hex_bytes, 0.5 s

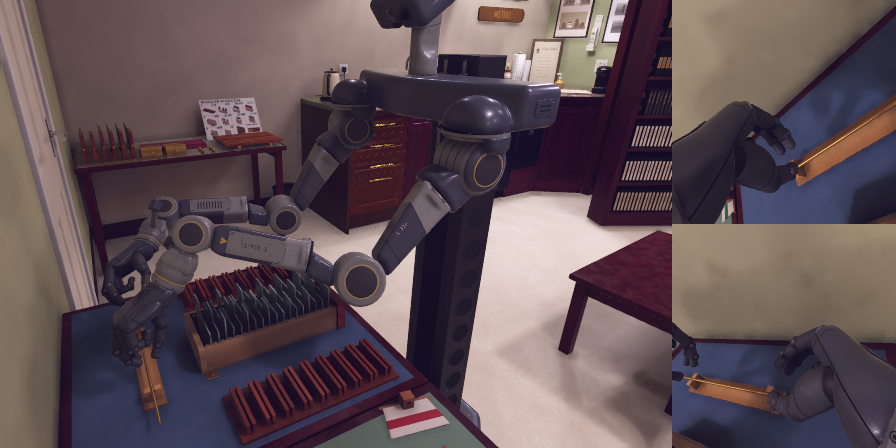R -439 513 788, 39 60 -70, -87 0 -49, 28, tips 15 25 124, 24 68 125, 6 68 126, -10 40 66, -22 39 59. L -336 518 611, 7 99 -12, 86 1 50, 14, tips 15 -32 124, 24 -61 125, 6 -62 126, -10 -40 66, -21 -39 59. Base. Camera 600, 0 39 92, 100 -1 0

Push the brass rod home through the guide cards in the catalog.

79C801851800800800B6280080080080080080080080080080080080080080080081F7FA882800800800D9A800800800800800800800800800800800800800800800800800800
